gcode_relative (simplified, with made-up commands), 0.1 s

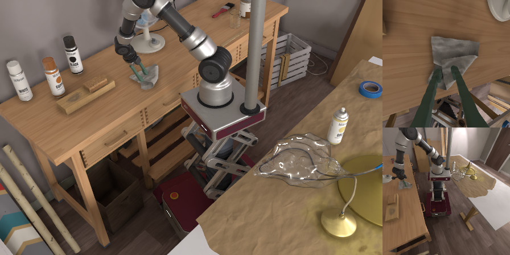R 218 -414 910, -36 -16 -92, -81 -43 39, 26. Camera 789 1157 2111, -34 -64 -69, -87 50 -3

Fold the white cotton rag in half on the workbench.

G91 G1 X0.6 Y2.6 Z-1.9 A-2.4 B4.1 C-1.4 S29.9
